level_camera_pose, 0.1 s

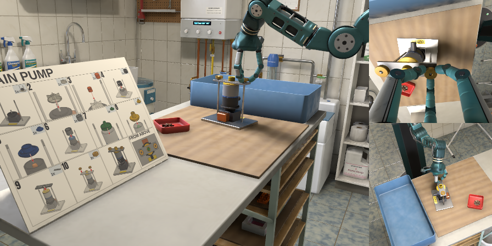R 210 194 1195, 0 100 -1, 34 -1 -94, 23, tips 0 -19 152, 17 10 152, -17 10 152. Base. Camera 371, 1 29 96, 100 -2 0
R552548549500600499534499406023t500500500i500500500m500500500 B500500500

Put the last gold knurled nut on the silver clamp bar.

R552549549500600499483499401008t500510496i486492493m513493494
